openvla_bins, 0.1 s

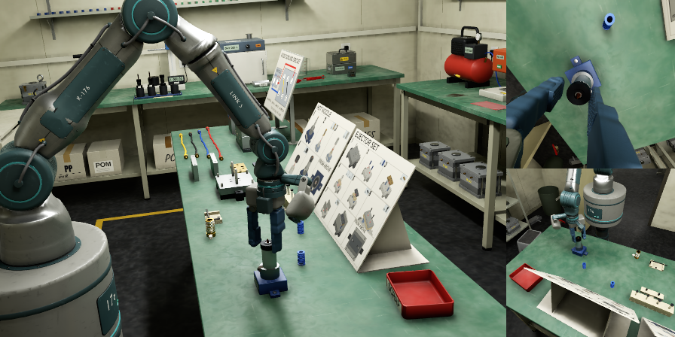R 51 184 1304, 6 95 30, 85 10 -51, 44. Base. Camera 684, -7 -95 -30

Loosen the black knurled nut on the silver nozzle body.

128 128 128 128 128 128 57 128 128 128
